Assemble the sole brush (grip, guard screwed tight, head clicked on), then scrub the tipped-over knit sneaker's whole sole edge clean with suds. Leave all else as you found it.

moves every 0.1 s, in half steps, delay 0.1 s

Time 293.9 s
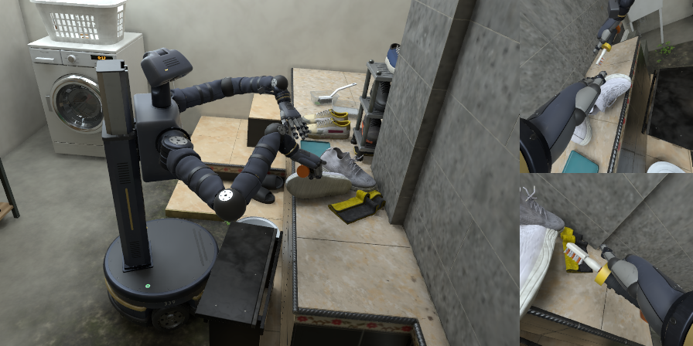C532 R556683535520598494597480489000t565596578i521541588m505538583r489538576l472542568e488668472 L536677611495598481448514584027t555396575i526361602m504346602r482355598l460377585e470657691

Li500497496 B497500506
Li500501500 B496500509
Li500497496 B495500512
B494500513
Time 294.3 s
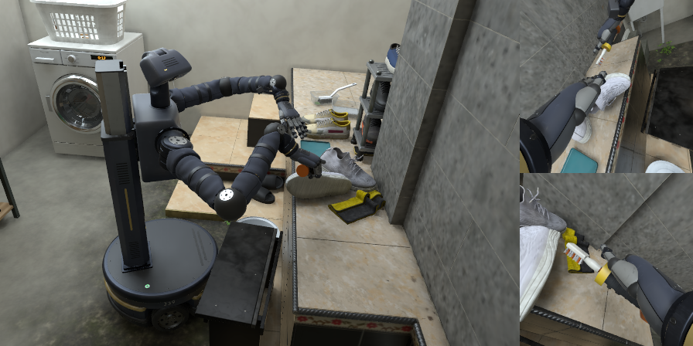C532 R556683537520598495597480490000t565596578i521541588m505538583r489538576l472542568e489668473 L535677613496598481446514583028t555396575i526360601m504346602r482355598l460377585e467657692

B494500515
B493500516
B492500517
Li500501500 B492500517
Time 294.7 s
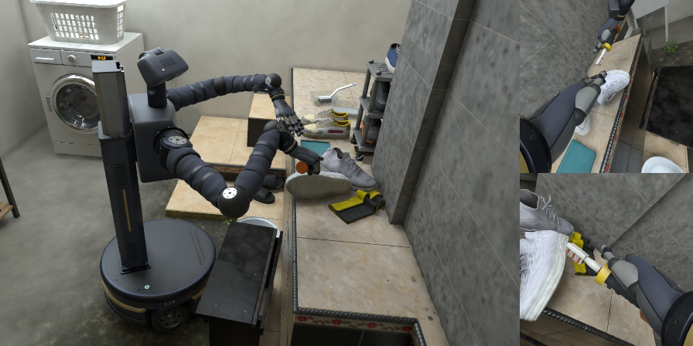C532 R555683543520598495598480494000t565596578i521541588m505538583r489538576l472542568e491668476 L531677618497598481443514581028t555396575i526359600m504346602r482355598l460377585e460657694

Li500497496 B492500517
B492500516
B493500515
B493500514
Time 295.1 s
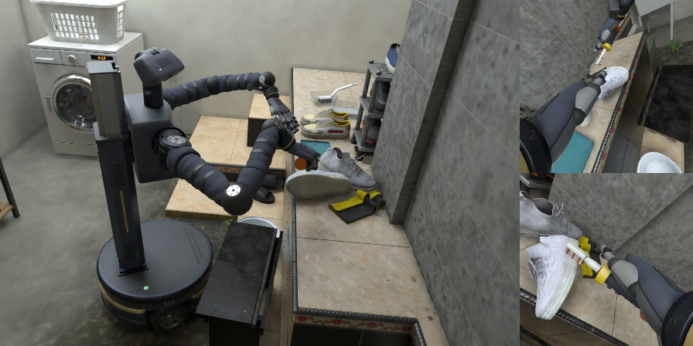C532 R554683550520598496598480499000t565596578i521541588m505538583r489538576l472542568e493668479 L526677623498598481439514578028t555396575i526360601m504346602r482355598l460377585e451657695

Li500501500 B494500513
B495500511
Li501497496 B496500508
B497500505
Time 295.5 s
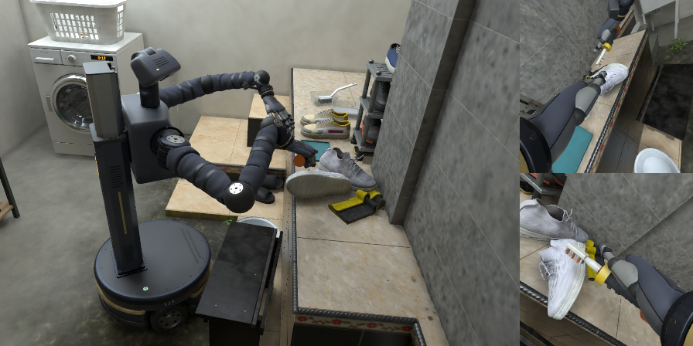C532 R553683555520598497598480503000t565596578i521541588m505538583r489538576l472542568e495668482 L522677627498598481436514575027t555396575i526362603m504346602r482355598l460377585e444657696

B498500503
hold
B499500502
Li500497496 B498500504
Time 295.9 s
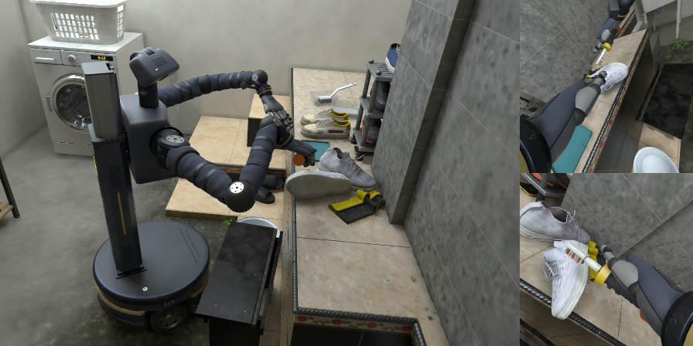C532 R552683556520598497598480504000t565596578i521541588m505538583r489538576l472542568e495668483 L520677628499598481435514575028t555396575i527360601m504346602r482355598l460377585e442657697

B497500507
B495500510
B494500512
B494500514
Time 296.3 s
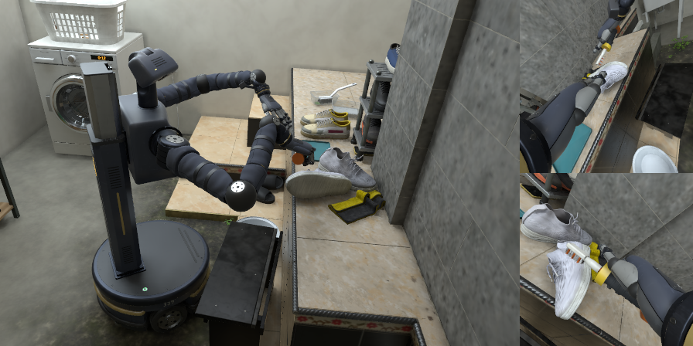C532 R552683558520598498598480506000t565596578i521541588m505538583r489538576l472542568e496668484 L518677630499598481433514573028t555396575i526360601m504346602r482355598l460377585e439657697

B493500515
B492500517
B492500517
B492500517
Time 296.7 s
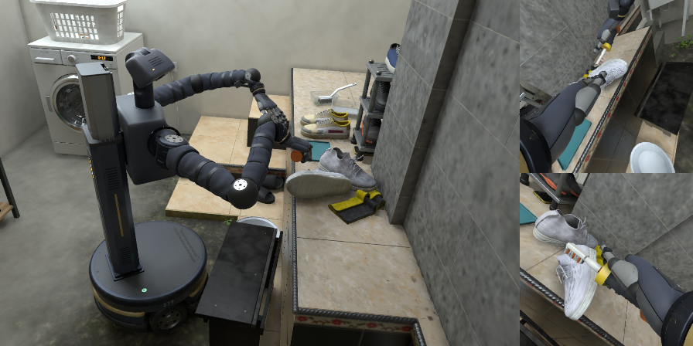C532 R550683564520598499597480511000t565596578i521541588m505538583r489538576l472542568e497668488 L513677634500598481430514570028t555396575i526359601m504346602r482355598l460377585e431657697

B492500516
B493500516
B493500514
B494500512
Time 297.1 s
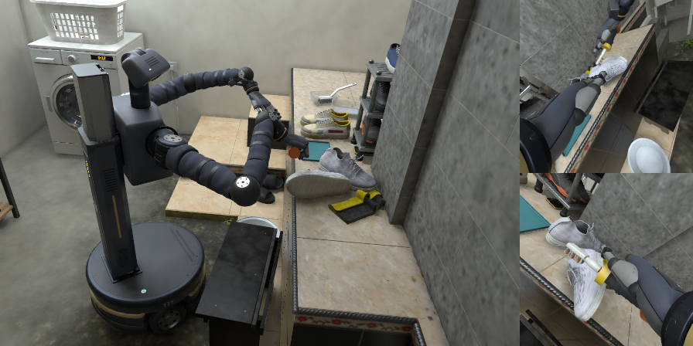C532 R547683570520598500597480515000t565596578i521541588m505538583r489538576l472542568e499668491 L507677638501598481427514567028t555396575i526359601m504346602r482355598l460377585e422657697

B495500510
B496500508
Li500501500 B497500506
Li500497496
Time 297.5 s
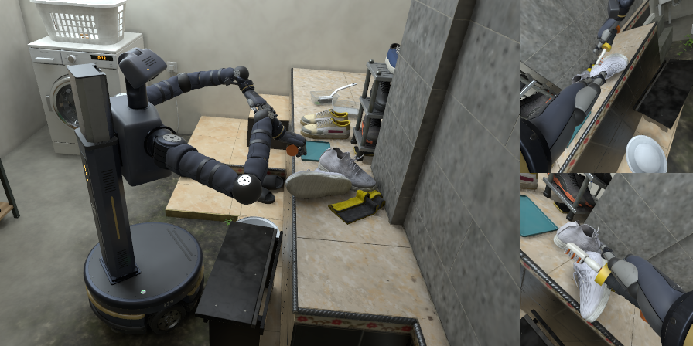C532 R546683574520598500596480519000t565596578i521541588m505538583r489538576l472542568e500668494 L503677641501598481425514564028t555396575i526359601m504346602r482355598l460377585e416657697

B500500501
B499500502
B497500505
B496500508
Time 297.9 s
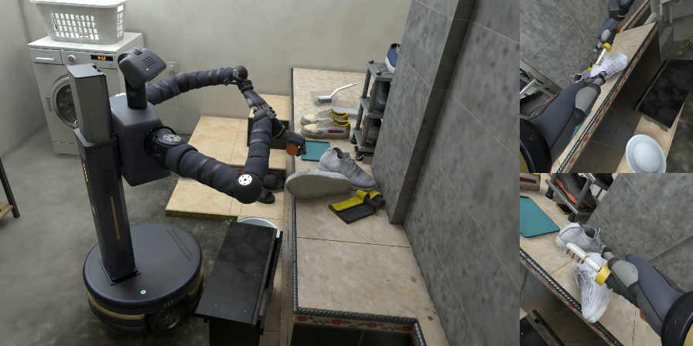C532 R545684575520598501596480519000t565596578i521541588m505538583r489538576l472542568e500668494 L503678642501598481424514564028t555396575i526359601m504346602r482355598l460377585e415657697

B495500510
Li500501500 B494500512
Li501497496 B494500514
B493500516
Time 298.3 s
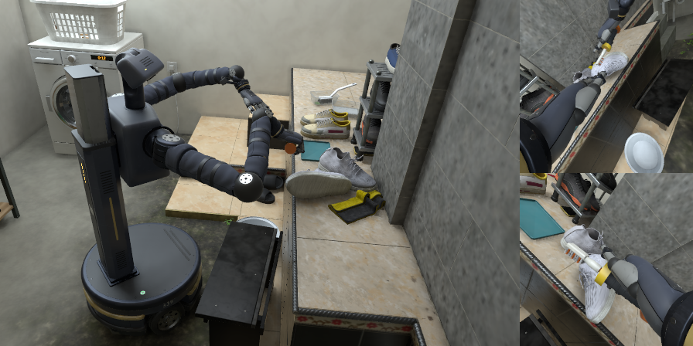C532 R544683579520598501595480522000t565596578i521541588m505538583r489538576l472542568e501668496 L499677644502598481422514561028t555396575i526360601m504346602r482355598l460377585e410657697

B492500516
B492500517
Li500497496 B492500517
Li500501500 B492500516
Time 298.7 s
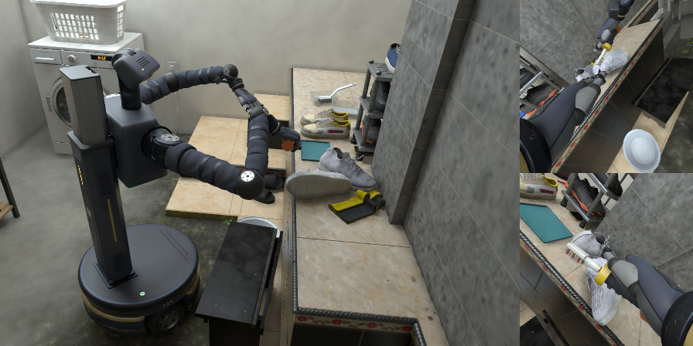C532 R541683584520598502594480527000t565596578i521541588m505538583r489538576l472542568e502668500 L493677647503598481419514558028t555396575i527359600m504346602r482355598l460377585e401657696

Li500497496 B493500515
B494500514
B494500512
B495500510
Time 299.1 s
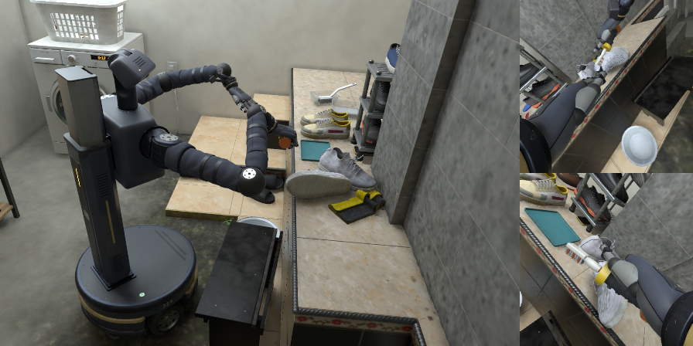C532 R537683590520598503593480531000t565596578i521541588m505538583r489538576l472542568e503668504 L487677650504598481417514554028t555396575i526360601m504346602r482355598l460377585e393657695

Li500501500 B496500508
Li500497496 B498500505
hold
B499500502
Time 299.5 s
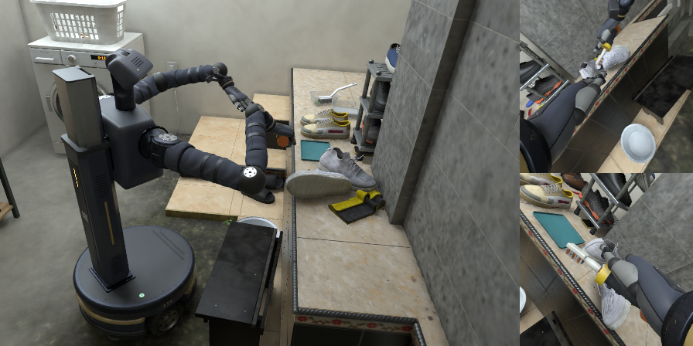C532 R536683593520598504592480533000t565596578i521541588m505538583r489538576l472542568e503668506 L484677652504598481415514552028t555396575i526361602m504346602r482355598l460377585e389657694

B497500506
Li500501500 B495500510
Li501498497 B494500512
Li501497496 B495500510
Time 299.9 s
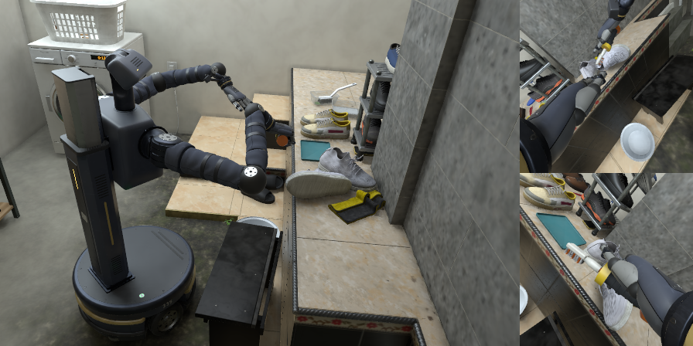C532 R535683594520598504592480535000t565596578i521541588m505538583r489538576l472542568e503668507 L482677653505598481415514550028t555396575i526360601m504346602r482355598l460377585e386657693

hold
B500500502
hold
Li500497496 B502500502
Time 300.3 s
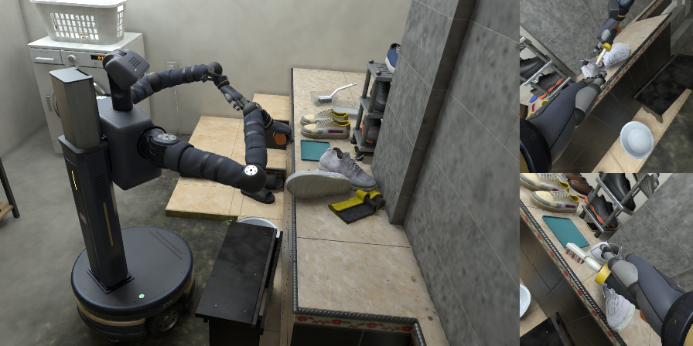C532 R533683597520598504591480537000t565596578i521541588m505538583r489538576l472542568e504668509 L479677654505598481414514549028t555396575i527360601m504346602r482355598l460377585e382657692

B503500503
B504500504
L500500500 B504500505
B505500507
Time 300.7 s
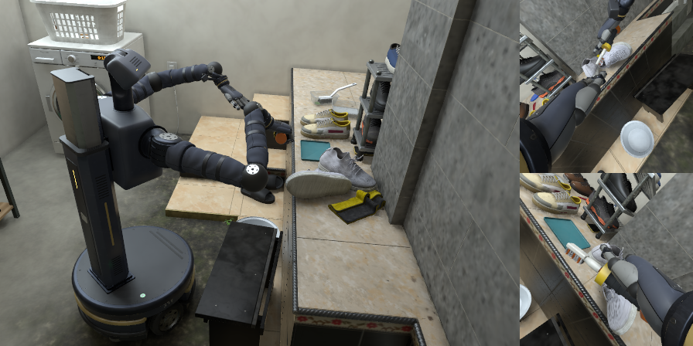C532 R534683599520598505591480538000t565596578i521541588m505538583r489538576l472542568e505668511 L479677656505598481413514548028t555396575i526360601m504346602r482355598l460377585e382657693

B505500508
B506500508
B507500509
B508500510
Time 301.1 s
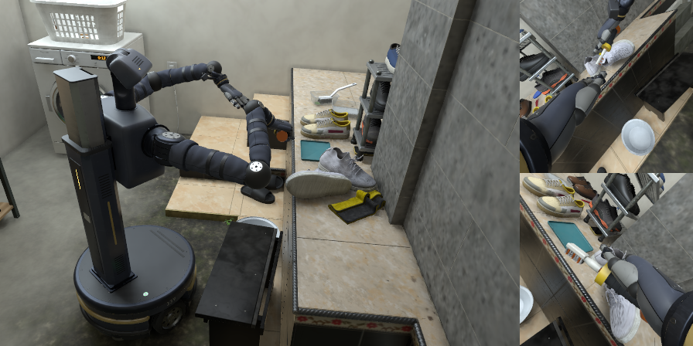C532 R534683604520598505590480540000t565596578i521541588m505538583r489538576l472542568e508668515 L478677660506598481412514546028t555396575i526360601m504346602r482355598l460377585e381657695

B508500511
B508500512
B509500512
B510500512
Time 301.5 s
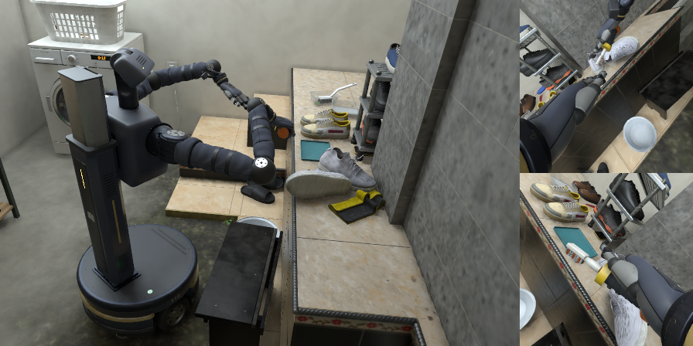C532 R535683612519598506588480543000t565596578i521541588m505538583r489538576l472542568e512668522 L478677665506598482411514543028t555396575i526359601m504346602r482355598l460377585e379657698

B510500513
B510500514
B510500514
B510500514
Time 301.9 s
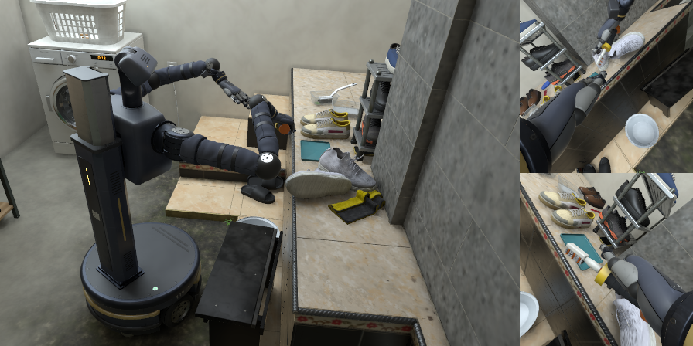C532 R536683622519598506587480546000t565596578i521541588m505538583r489538576l472542568e516668531 L477677673507598482409514539028t555396575i526359601m504346602r482355598l460377585e377657701

Li500501500 B511500515
Li500497496 B511500515
B511500515
B511500515
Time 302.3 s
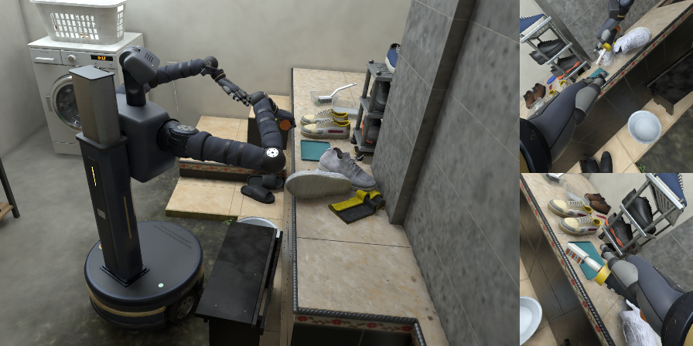C532 R537683632519598507584480550000t565596578i521541588m505538583r489538576l472542568e521668541 L475677681508598482407514535027t555396575i526361603m504346602r482355598l460377585e374657704

B511500515
B510500514
B510500514
Li500501500 B510500514
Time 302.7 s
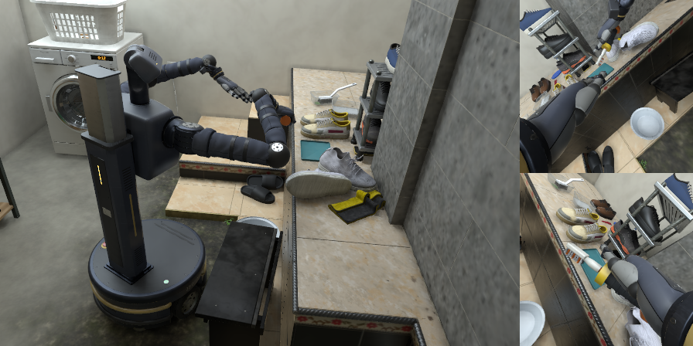C532 R537683643519598508582480553000t565596578i521541588m505538583r489538576l472542568e525668551 L473677688509598483406514531028t555396575i526359601m504346602r482355598l460377585e371657708

Li501497496 B510500514
B510500513
B509500512
B508500512
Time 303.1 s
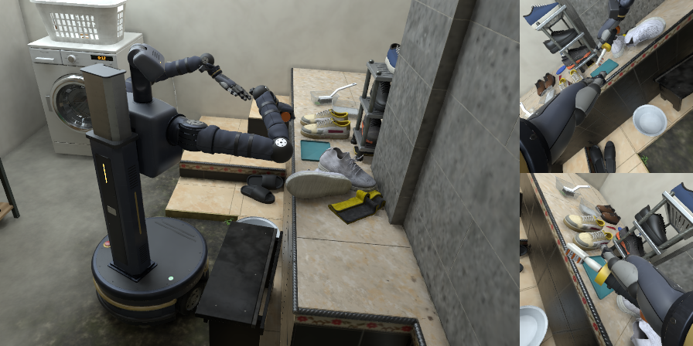C532 R537683653518598509580480557000t565596578i521541588m505538583r489538576l472542568e529668560 L471677696509598483405514527028t555396575i526360601m504346602r482355598l460377585e368657711

B508500511
Li500501500 B508500510
Li500497496 B507500509
B506500509
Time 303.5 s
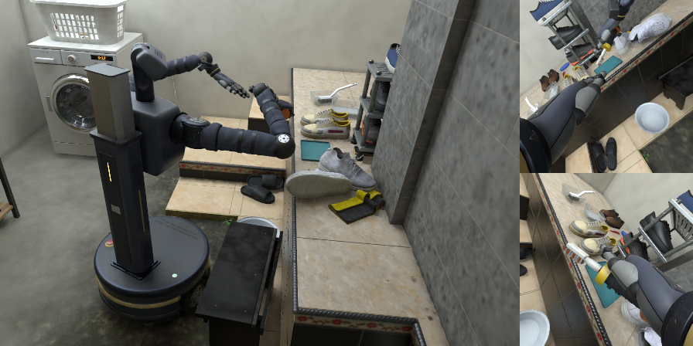C532 R536683661518598509578480559000t565596578i521541588m505538583r489538576l472542568e531668568 L469677701510598483404514524028t555396575i527360601m504346602r482355598l460377585e366657713

B506500508
B505500507
Li500501500 B504500506
Li500497496 B503500505
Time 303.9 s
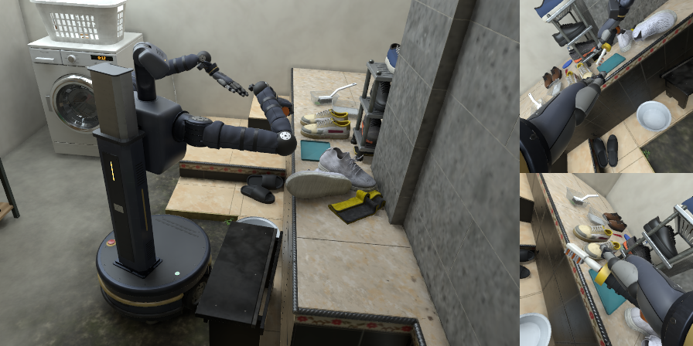C532 R536683667518598510576480561000t565596578i521541588m505538583r489538576l472542568e533668574 L467677706510598483403514522028t555396575i526359600m504346602r482355598l460377585e364657715

B503500503
B502500502
hold
Li500501500 B501500501
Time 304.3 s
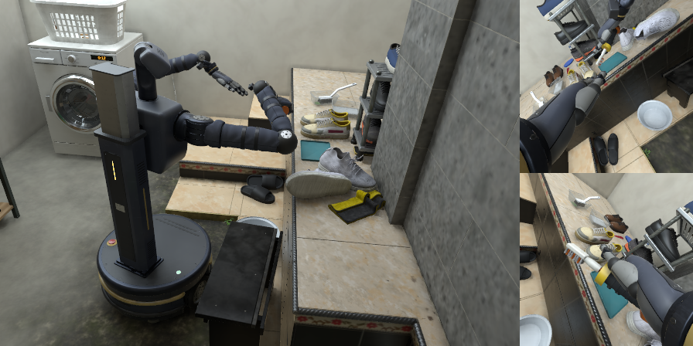C532 R535683669518598510576480562000t565596578i521541588m505538583r489538576l472542568e534668576 L467677707510598484403514520028t555396575i526359600m504346602r482355598l460377585e363657715

Li501498497
Li501497496 B501500502
B502500503
B503500504
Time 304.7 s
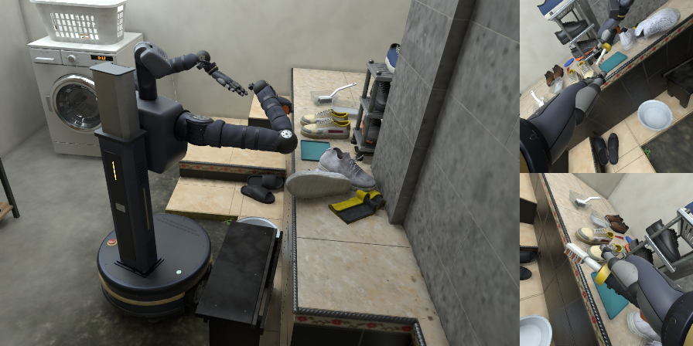C532 R535683670518598510575480562000t565596578i521541588m505538583r489538576l472542568e534668577 L466677708510598484403514520028t555396575i526360602m504346602r482355598l460377585e363657716

B503500505
Li500497496 B504500506
B505500507
B506500508
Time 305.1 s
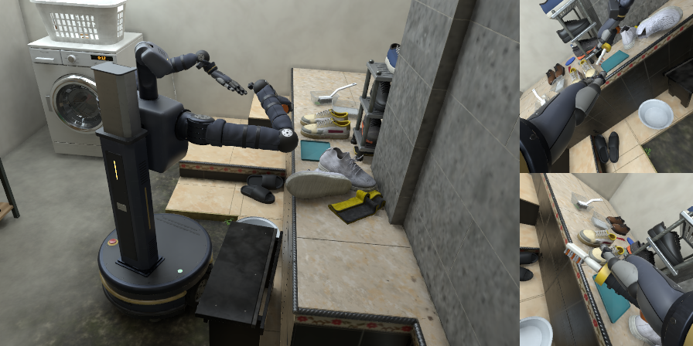C532 R535683673517598510575480564000t565596578i521541588m505538583r489538576l472542568e535668581 L465677710511598484403514519028t555396575i527360601m504346602r482355598l460377585e362657716

B507500509
B507500509
B507500510
B508500511
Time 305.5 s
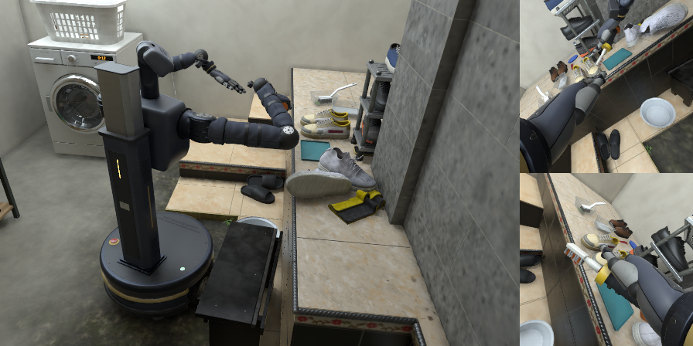C532 R534683680517598511573480565000t565596578i521541588m505538583r489538576l472542568e536668587 L463677715511598484402514516028t555396575i526360601m504346602r482355598l460377585e360657718

B509500512
B509500512
B509500513
B510500514
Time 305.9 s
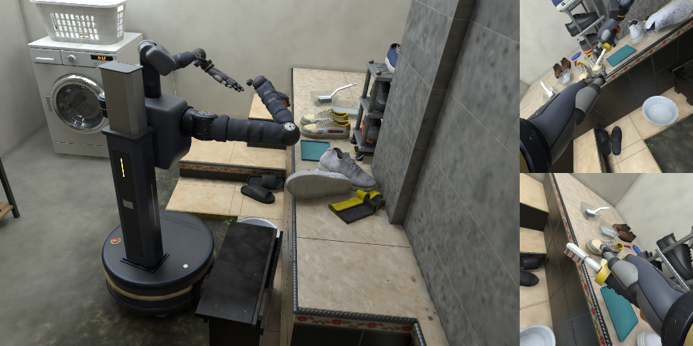C532 R532683688517598511571480568000t565596578i521541588m505538583r489538576l472542568e538668595 L461677721512598485402514513028t555396575i526359601m504346602r482355598l460377585e357657720

B510500514
B511500514
B511500514
B511500515
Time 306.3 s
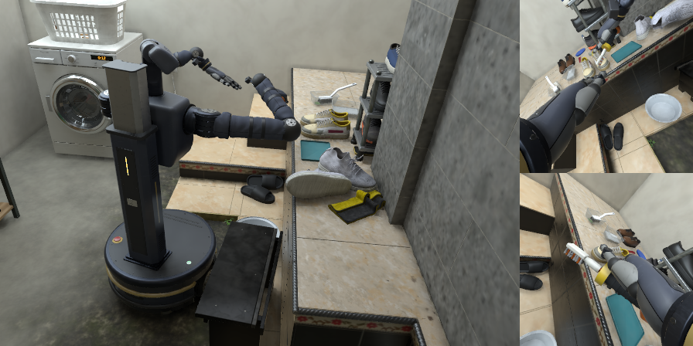C532 R530683698516598512568480571000t565596578i521541588m505538583r489538576l472542568e540668605 L457677727512598485401514509028t555396575i526359601m504346602r482355598l460377585e353657723

B511500515
B511500515
B510500515
Li500501500 B510500515
